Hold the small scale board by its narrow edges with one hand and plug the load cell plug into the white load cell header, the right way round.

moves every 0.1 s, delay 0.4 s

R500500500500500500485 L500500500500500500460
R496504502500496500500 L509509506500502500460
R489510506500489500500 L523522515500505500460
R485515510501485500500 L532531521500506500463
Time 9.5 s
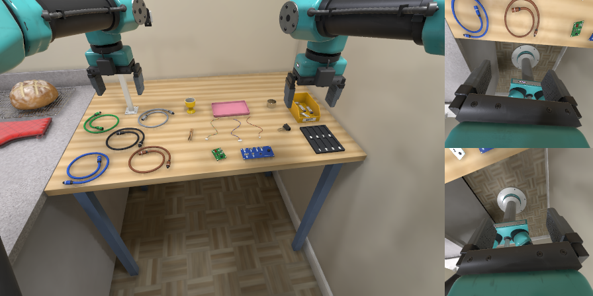C542 R553576375500600500600500504094 L432577392500600500600500504094

R484515510501485500500 L533532522500506500500
R485515509501485500500 L533533522500506500500
R484516509501484500500 L533534522500505500500
R484515509501484501500 L534533521501505500500
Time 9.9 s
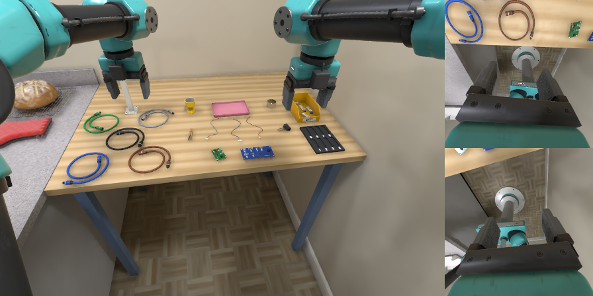C542 R550579377500600500599500514079 L439583396500600500600500499071

R484515509500485501500 L532533522501505499500
R484514509500485500500 L532534522500506499500
R484515510501485500500 L531535522500506500500
R485514509501485501500 L531534521501506500500
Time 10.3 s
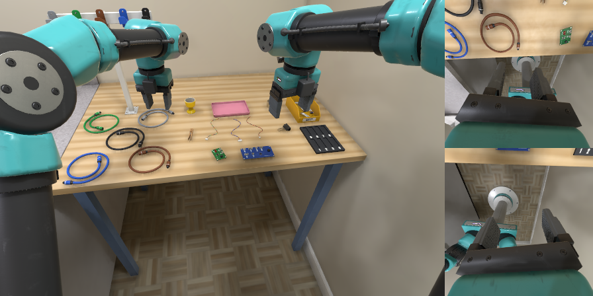C542 R543586381500600502593499538079 L454598406499600499600501490048

R484515509500484501500 L530536521501506500500
R484515509501484501500 L528538521500506500500
R484515510501485500500 L527539521500507500500
R487513508500487500500 L521535518500507500500
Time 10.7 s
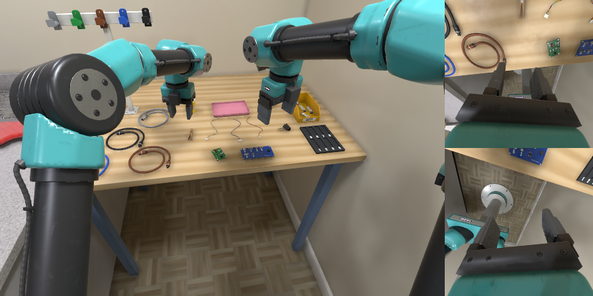C542 R536592385499600502581499558079 L468613416500600500598500482048

R489511507500489501500 L514531514500507500500
R493506504501493501500 L507520508501505500500
L503509503
hold
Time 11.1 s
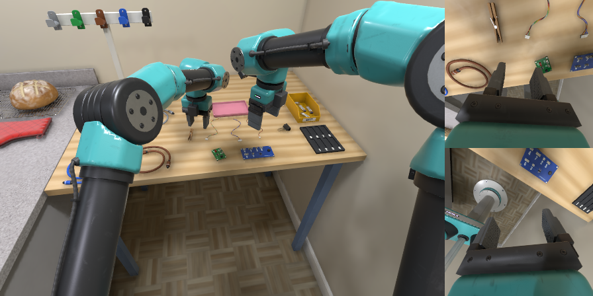C542 R529599389498600502565500576079 L480630425500600500596500471048

R500500500
hold
hold
hold
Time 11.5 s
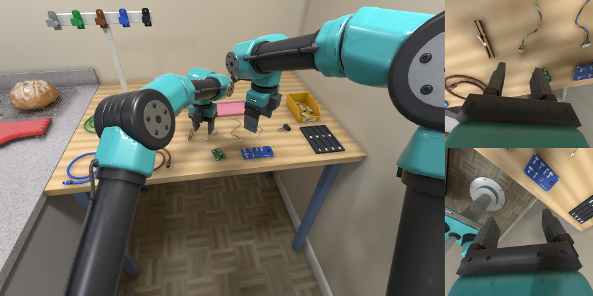C542 R527601390497600503558500581079 L483637428500600500594500466048

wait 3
L504508509504500498473
L507516518509500496500
L508520521510499496500
L507519518510499496500
L505518513509500497500
L503513507507500497500
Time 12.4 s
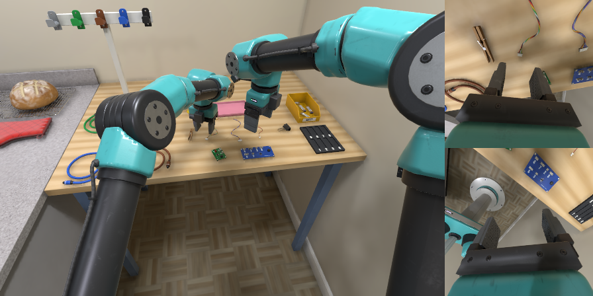C542 R527601390497600503559500581079 L484639431502600505594500466041

L502507503
hold
L500500500
hold
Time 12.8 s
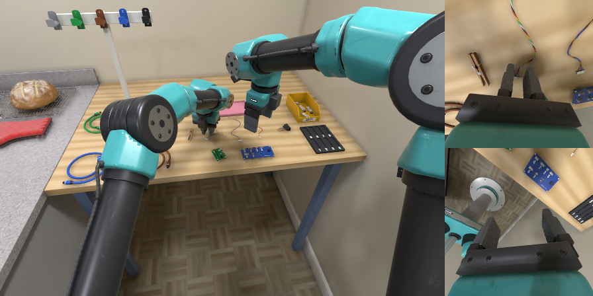C542 R527601390497600503559500581079 L487647437507598518594500467021

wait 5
L500504500
L500507501501499501500
L500506501
L500504500
hold
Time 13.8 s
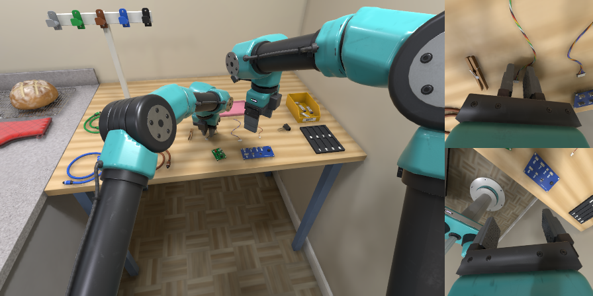C542 R527601390497600503559500581079 L487648438508598520594499467021

hold
L500500500500500500480
hold
hold
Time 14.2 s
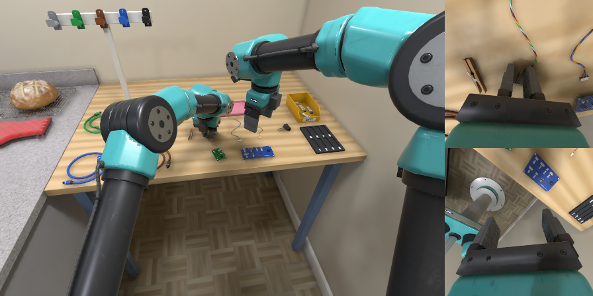C542 R527601390497600503559500581079 L487651438507598521595500468021

hold
hold
hold
hold
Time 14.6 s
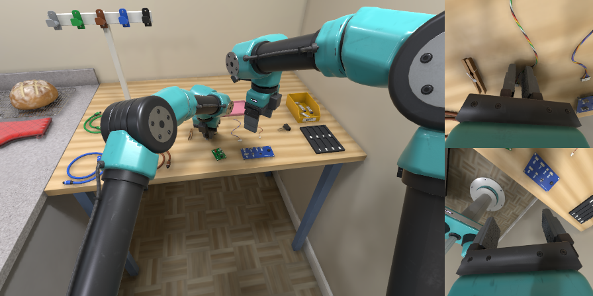C542 R527601390497600503559500581079 L487651438507598521595500468011

hold
R500500500500494500500 L500489500
R500500500500489500500 L499477499
R500500500500488500500 L498466495500505500500
R500500500500487500500 L496460491500511500500
R500500500500487501500 L493457487500514500500
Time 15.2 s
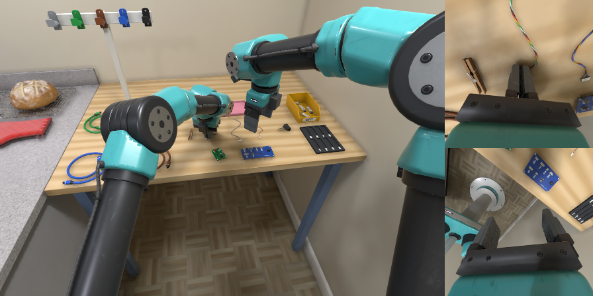C542 R527601390497600503559500581079 L487651438507598521595500468005

R500500500500487501500 L491460484500516499500
R500500500500487500500 L489464481501517499500
R499500500501488500500 L487466478502517499500
R500500500500488501500 L486469475502517499500
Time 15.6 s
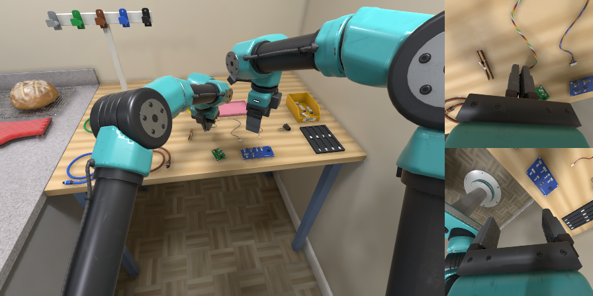C542 R527601390496600502543500590079 L486637436509597521592500460005

R498502501500487501500 L485471473501517498500
R489513509500488500500 L484475472501517498500
R479525517500488500500 L483476471502517498500
R475532521500487501500 L482479470502516497500
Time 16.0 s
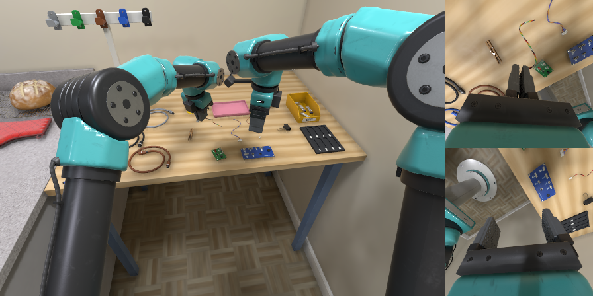C542 R526601391495600502525500597079 L481621428515597520579500438005

R476531521501487501500 L483481469502516496500
R476533520500488500500 L482482468502517496500
R477534519500488500500 L483483469501517496500
R478535518500487501500 L483486470501516495500
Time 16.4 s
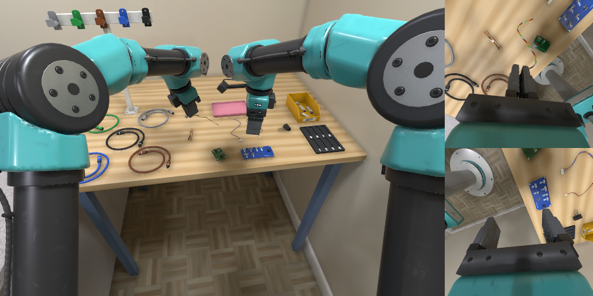C542 R522607394494600500505500600079 L474609415522596518560501420005

R479536518501487501500 L483487470501516494500
R482538515501488501500 L484488471501516494500
R485539512500488501500 L485489473501516494500
R490534508500490500500 L488491477500514495500
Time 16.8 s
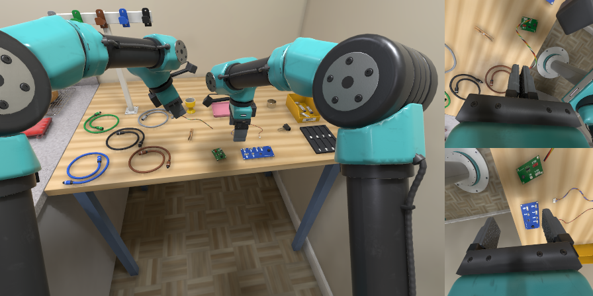C542 R511621403494600499486501599079 L466601401532594514538501408005

R495526504500493500500 L491494483500511495500
R498515502500496500500 L495497490500506497500
hold
R500500500
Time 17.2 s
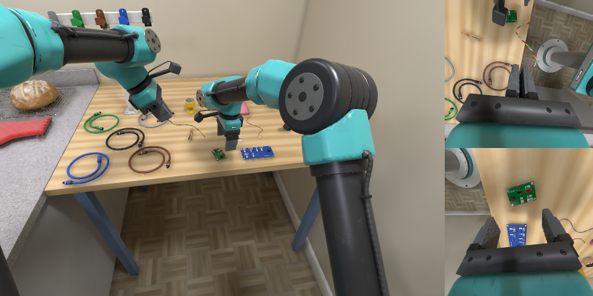C542 R503638410493600497467500594079 L459596388543590507514501401005

hold
hold
hold
hold
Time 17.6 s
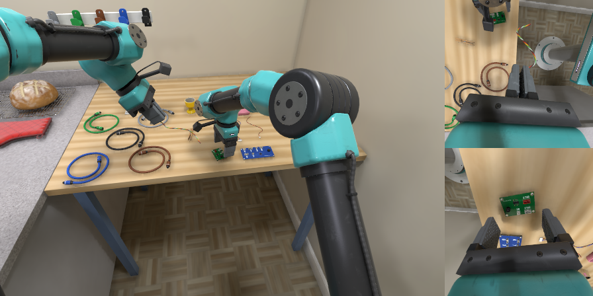C542 R502646411493600497460500592079 L457594383548588502504500400005

hold
hold
hold
hold
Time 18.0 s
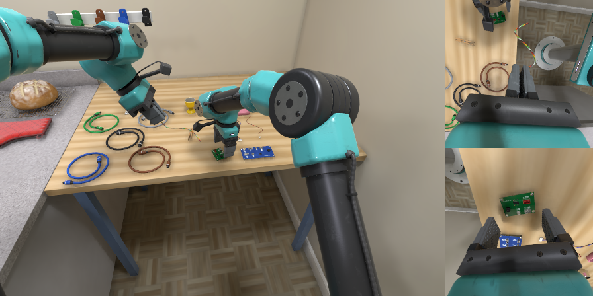C542 R502646411493600497460500592079 L457594383548588502504500400005

R503505503500499501500
R506510505500499501494
R506514504
R503513502500500501495
R501510501
R500506500
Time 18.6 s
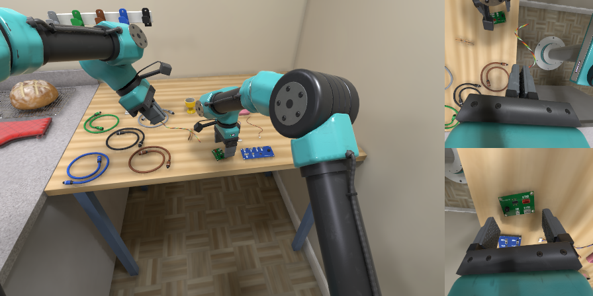C542 R502646412493600497460500592079 L457594384548588502504500400005

R500503500
hold
hold
hold
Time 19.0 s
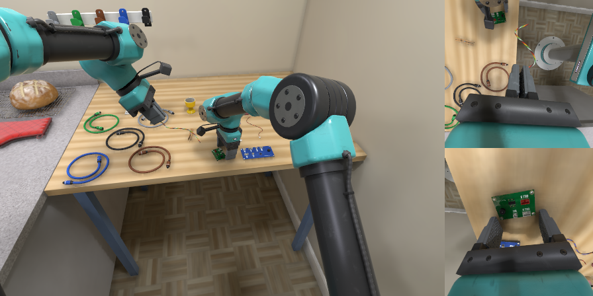C542 R504652413491600497459500591069 L457594383548588502504500400005

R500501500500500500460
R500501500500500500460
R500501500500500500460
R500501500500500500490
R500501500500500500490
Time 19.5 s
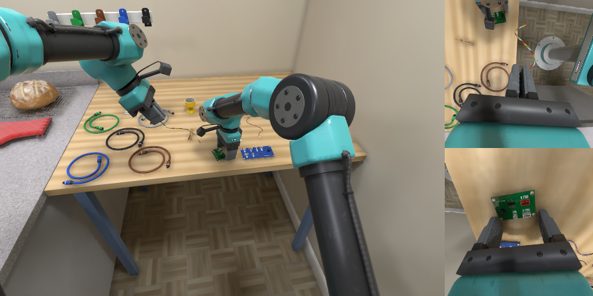C542 R504652413492600496460500591068 L457594384548588502504500400005

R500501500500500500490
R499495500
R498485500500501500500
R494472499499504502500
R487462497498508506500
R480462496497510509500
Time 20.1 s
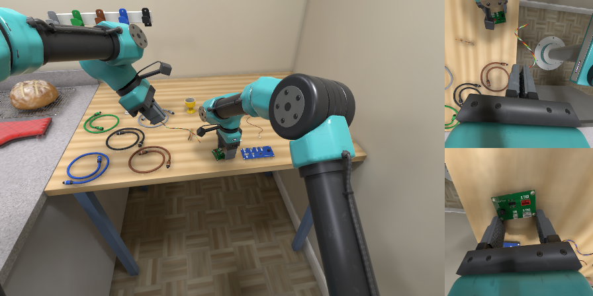C542 R504652413492600496460500592059 L457594384548588502504500400005

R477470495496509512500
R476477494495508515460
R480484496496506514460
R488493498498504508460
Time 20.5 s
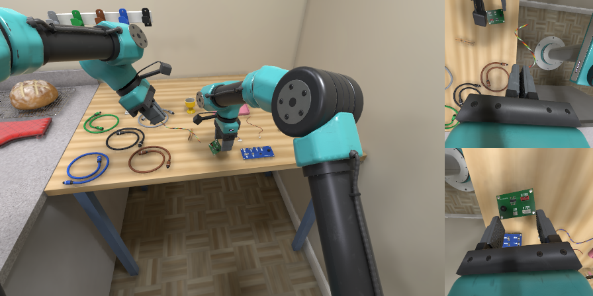C542 R501641412487599496466500594060 L457594384548588502504500400005

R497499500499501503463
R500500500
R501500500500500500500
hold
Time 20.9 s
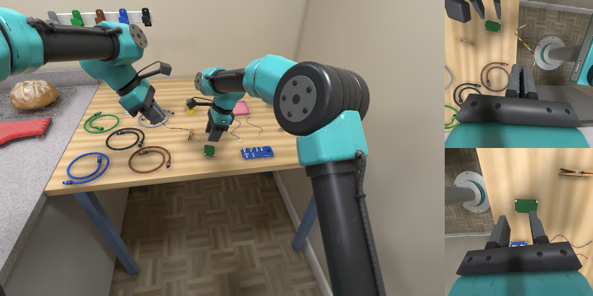C542 R490630410467594493478500598033 L457594384548588502504500400005

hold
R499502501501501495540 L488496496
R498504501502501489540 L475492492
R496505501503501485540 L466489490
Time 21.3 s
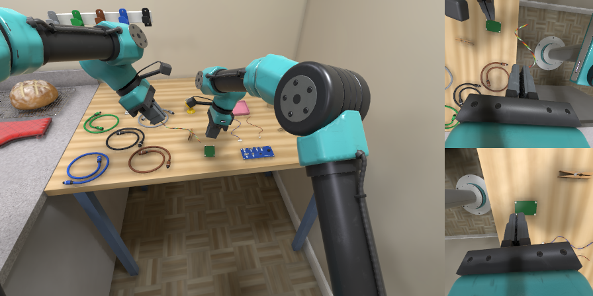C542 R490630410466594493479500598000 L457594384548588502504500400005

R497507502504502483540 L463488489
R496507502504503482540 L460488488
R496507502503502482540 L461488488
R495507502503502482534 L460487488
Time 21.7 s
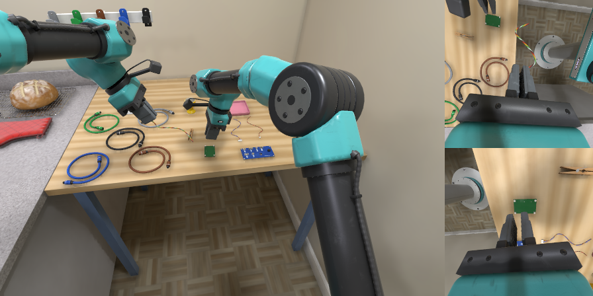C542 R490631410473596494480500598012 L451592382548588502504500400005

R495507503503502482500 L460487488
R495507502503502481500 L459487487
R496507502503502481500 L461488488
R497507502503502482500 L468490490
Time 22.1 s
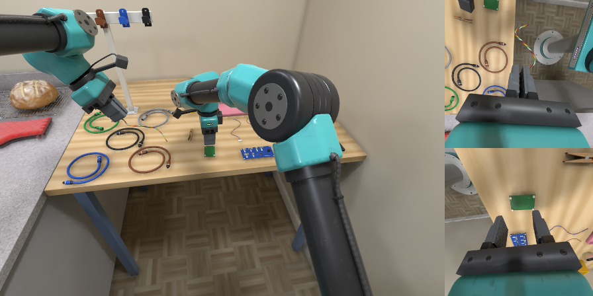C542 R488634411499600499483500599048 L434587377548588502504500400005

R496508502503502482500 L475493493
R496507501503502482500 L486495496
R498507501502503482500
R498506501502503481500
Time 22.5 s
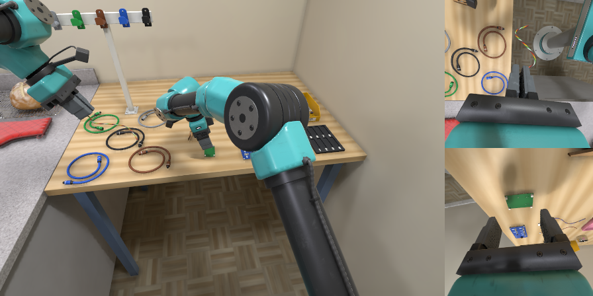C542 R486637412530595504486500599073 L415581371548588502504500400005

R498506501502502481500
R499506501501502482500
R500506501501502482500
R501505500501502485500
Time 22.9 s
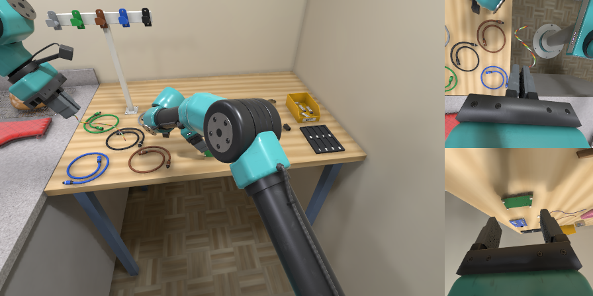C542 R485640413555583505491500600073 L410579369548588502504500400005

R501504500501501489500
R501502500500500493500
R500501500500500497500
hold
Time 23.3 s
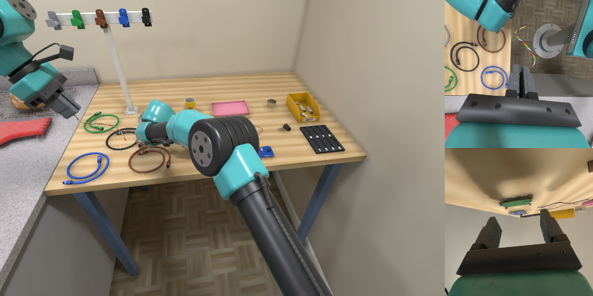C542 R484642413576565505493500600073 L410579369548588502504500400005

hold
hold
hold
hold
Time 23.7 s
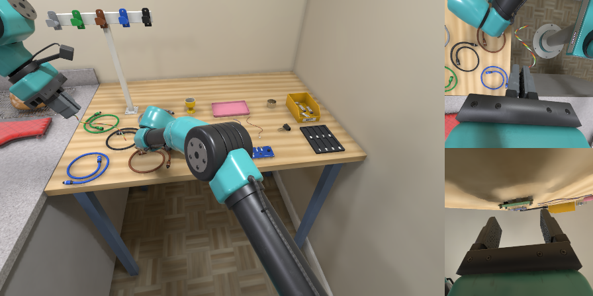C542 R484643413581559505494500600073 L410579369548588502504500400005

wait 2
R507507500500500500497
R512514500500500500496
R510514500
R504510500
R502506500
hold
R500500500500500500497
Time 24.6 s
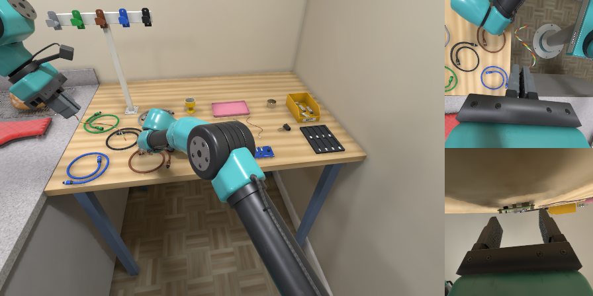C542 R487646413581559505494500600069 L410579369548588502504500400005

hold
R500500500500500500497
hold
R500500500500500500497
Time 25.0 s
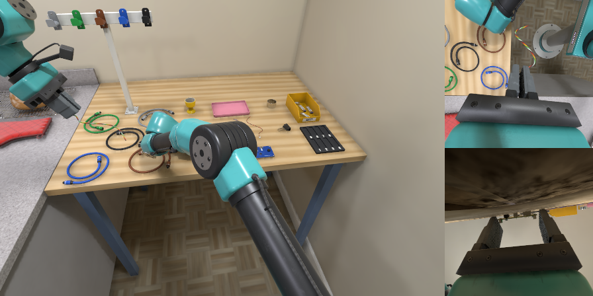C542 R488649413581559505494500600069 L410579369548588502504500400005

hold
R500500500500500500497
hold
hold
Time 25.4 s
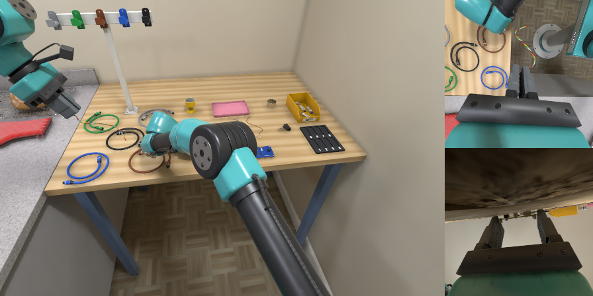C542 R488649413581559505494500600063 L410579369548588502504500400005

R500500500500500500496
R500500500500500500508
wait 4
R500499500500500505500
R501498500499500510500
R501497500499500514500
R501497500499500516500
R501495501499500517500
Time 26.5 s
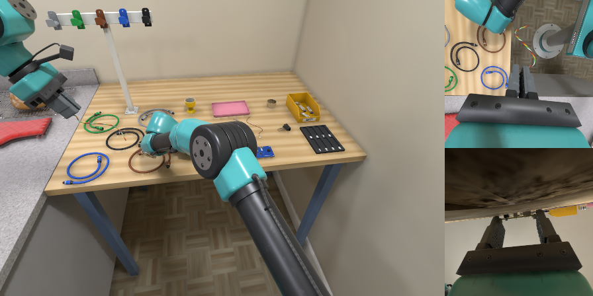C542 R488649413581559505494500600060 L410579369548588502504500400005

R501496500499500518500
R501497500499500518500
R501497500499500518500
R500497500499500517500
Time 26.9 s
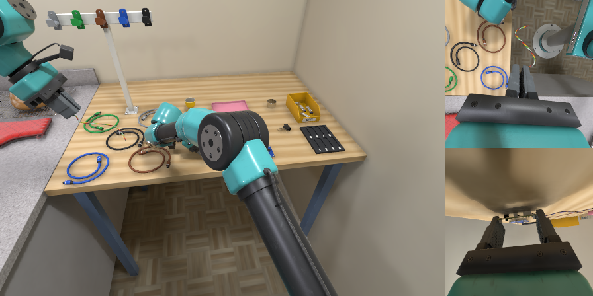C542 R489648413566575504494500600060 L410579369548588502504500400005

R500497500499500517500
R501498500499500518500
R501497500499500518500
R500498500499500517500
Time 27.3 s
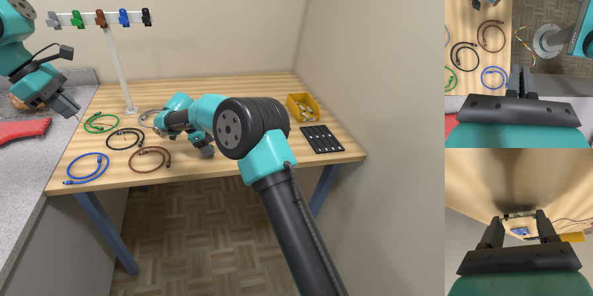C542 R489646413543590503494500600060 L410579369548588502504500400005

R500499500499500517500
R500499500498500518500
R500499500498500518500
R501500500499500517500
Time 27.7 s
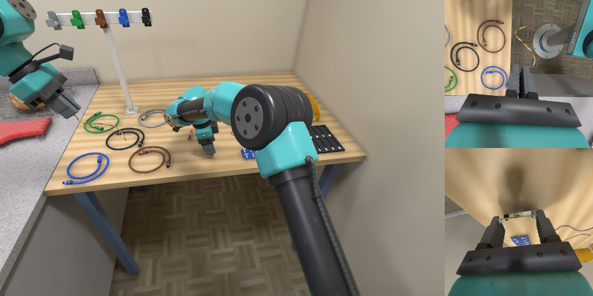C542 R489645413518598501494500600060 L410579369548588502504500400005

R500501500499500517500
R500501500499500518500
R500500500499500518500
R500501500498500518500
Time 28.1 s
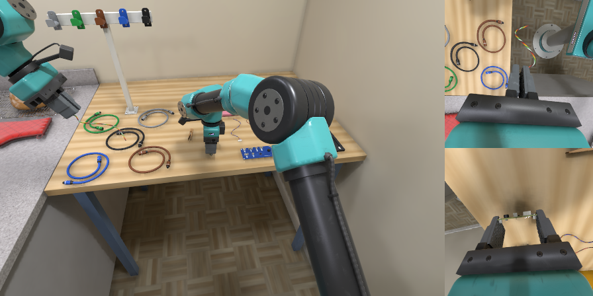C542 R489645413491600499494500600060 L410579369548588502504500400005

R500502501498500517500
R501502501499500517500
R501501500499500516500
R505502500499500510500
